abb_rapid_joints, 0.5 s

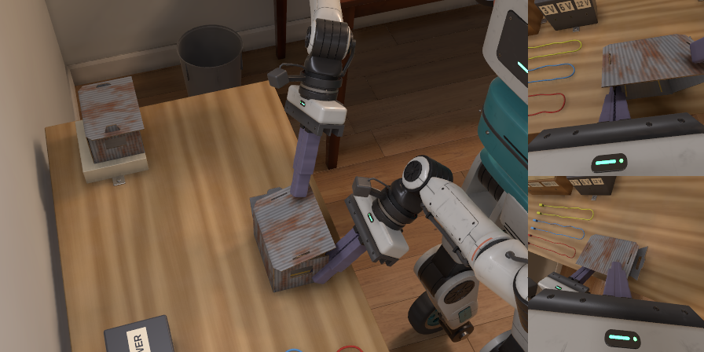R joints 68 55 -68 121 -109 71 -111, 478 -135 123, 37 35 -86, 0 -92 -38, 0. L joints 82 13 -108 108 -146 77 -80, 493 -22 22, 64 -11 -76, -16 -99 0, 2. Torso joints 385. Base. Camera 847 561 1083, -26 -59 -76, -90 43 -2
T_ROB_R: MoveAbsJ [68.4,54.6,-67.6,121.5,-109.0,71.2,-110.8], vmax, fine, tool0;
T_ROB_R: g_MoveTo 0.0;
T_ROB_L: MoveAbsJ [81.5,12.9,-108.2,108.0,-146.2,77.1,-79.8], vmax, fine, tool0;
T_ROB_L: g_MoveTo 1.5;
Set_torso [384.9];
Set_base [0.0,0.0,0.0];

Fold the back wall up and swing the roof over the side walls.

T_ROB_R: MoveAbsJ [67.4,54.8,-68.3,122.5,-111.5,70.4,-110.0], vmax, fine, tool0;
T_ROB_L: MoveAbsJ [81.5,12.8,-108.1,107.9,-145.9,77.1,-79.9], vmax, fine, tool0;
T_ROB_L: g_MoveTo 19.5;
Set_base [-0.1,0.0,0.0];
